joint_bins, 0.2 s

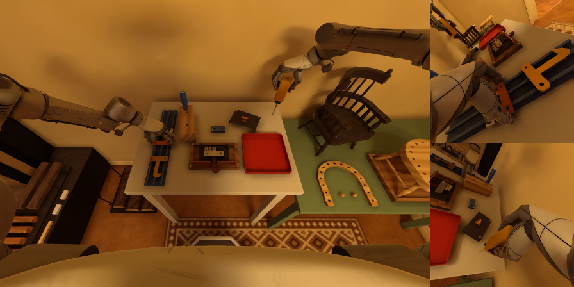R joints 81 63 -87 81 122 -45 -45, 739 -290 223, 4 -2 -100, 43 90 0, 36, tips 14 23 134, 24 75 135, 7 75 135, -11 75 131. L joints 74 56 -125 77 -3 36 58, 595 259 22, 0 -2 -100, 1 100 -2, 84, tips 10 -1 134, 26 -101 135, 7 -102 135, -11 -46 61. Torso joints 846. Base. Head 0 55. Camera 130 0 683, 57 0 -82, 0 -100 0

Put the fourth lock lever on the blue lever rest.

128 128 128 128 128 128 128 51 128 128 128 128 128 128 128 128 128 128 128 128 129 129 128 129 128 128 129 208 128 133 127 128 125 128 128 125 128 128 128 128 128 128 128 128 128 128
